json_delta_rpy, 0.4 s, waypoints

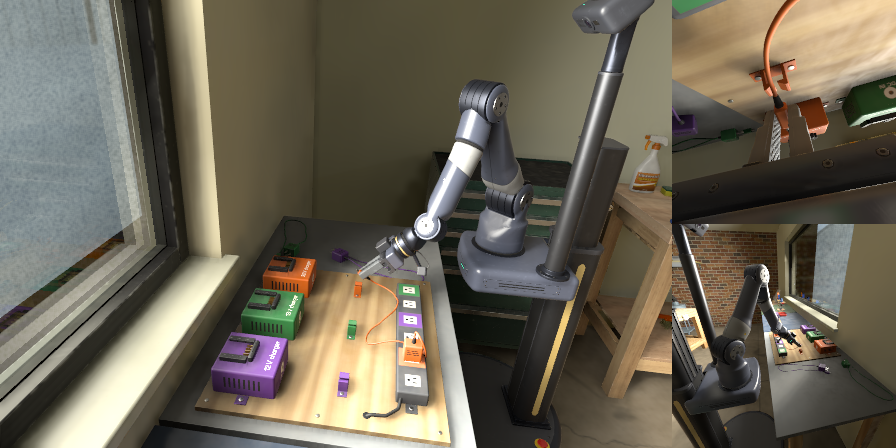R 472 252 80, 72 0 -69, 1 100 1, 12. Base. Camera 447 1289 693, 10 -91 -41, -99 -13 4

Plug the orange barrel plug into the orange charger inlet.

{"arm": {"position": {"x": 55.3, "y": -1.2, "z": -35.8}, "rotation": {"roll": 0.1, "pitch": 10.3, "yaw": -0.9}, "grip": 0.00}}
